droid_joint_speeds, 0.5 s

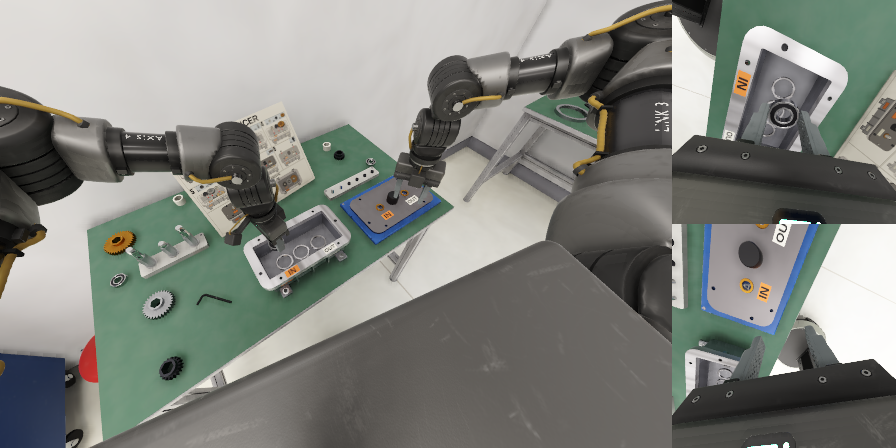R joints 113 56 -121 122 -73 4 16, 430 -380 190, 0 0 -100, -68 -73 0, 57. L joints 98 0 -110 99 -69 5 -59, 460 7 143, 0 0 -100, 92 38 0, 41. Torso joints 800. Base. Camera 116 -28 665, 53 -22 -82, -38 -92 0

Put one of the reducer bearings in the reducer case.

[0.00, 0.00, 0.00, 0.00, 0.00, 0.00, 0.00, 0.48, -0.27, -0.04, -0.16, -0.19, 0.14, -0.20, -0.14, 0.72, 0.000, 0.000, 0.000, 0.000]
